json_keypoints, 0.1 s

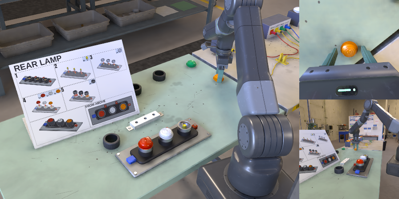R 635 -249 883, 0 0 -100, 88 -48 0, 67. Base. Camera -429 561 1700, 74 -32 -60, -38 -92 2
{"arm": {"points": [635.0, -248.5, 1002.7, 596.4, -228.0, 882.7, 673.1, -269.5, 882.7]}, "base": [0.0, 0.0, 0.000]}

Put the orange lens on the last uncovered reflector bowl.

{"arm": {"points": [635.1, -248.3, 1002.7, 608.9, -234.5, 882.7, 661.2, -262.8, 882.8]}}
